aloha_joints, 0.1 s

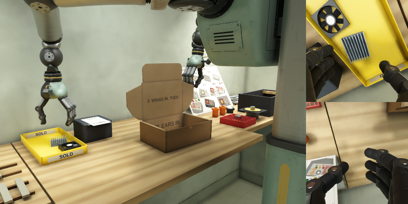R joints 114 54 -118 118 -68 11 65, 469 -241 191, 1 15 -99, 4 99 15, 27, tips 0 -24 145, 23 21 146, 0 21 146, -23 22 147. L joints 92 51 -108 78 -73 4 -10, 576 405 94, 1 0 -100, 60 80 0, 78, tips 0 49 145, 23 -48 147, 0 -48 147, -23 -48 147. Torso joints 771. Base. Camera -300 655 321, 76 -62 -19, -63 -77 0
[1.598, 0.896, -1.887, 1.361, -1.277, 0.072, -0.171, 0.62, 0.000, 0.049, 0.145, 0.023, -0.048, 0.147, 0.000, -0.048, 0.147, -0.023, -0.048, 0.147, 1.983, 0.948, -2.063, 2.066, -1.181, 0.192, 1.142, 0.22, 0.000, -0.024, 0.145, 0.023, 0.021, 0.146, 0.000, 0.021, 0.146, -0.023, 0.022, 0.147, 0.771, 0.000, 0.000, 0.000]

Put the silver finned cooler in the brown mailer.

[1.629, 0.892, -1.932, 1.352, -1.261, 0.100, -0.550, 0.64, 0.000, 0.050, 0.145, 0.023, -0.049, 0.147, 0.000, -0.049, 0.147, -0.023, -0.049, 0.147, 1.983, 0.948, -2.063, 2.066, -1.181, 0.192, 1.142, 0.22, 0.000, -0.024, 0.145, 0.023, 0.022, 0.146, 0.000, 0.022, 0.147, -0.023, 0.022, 0.147, 0.771, 0.000, 0.000, 0.000]
